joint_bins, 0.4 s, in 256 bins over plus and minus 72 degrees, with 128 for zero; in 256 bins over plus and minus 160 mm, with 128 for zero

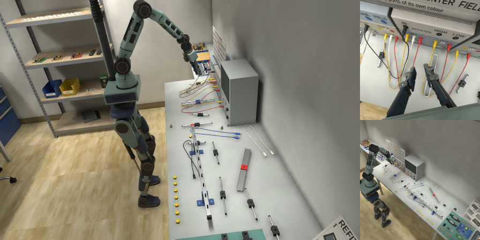R joints -6 26 17 114 -22 23 10, 530 177 222, 32 10 -94, 47 -88 7, 26. Torso joints 441. Base. Camera 362 -1622 994, 0 84 -55, 99 -6 -10

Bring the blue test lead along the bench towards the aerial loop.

177 123 154 141 135 132 75 48 128 128 128 128
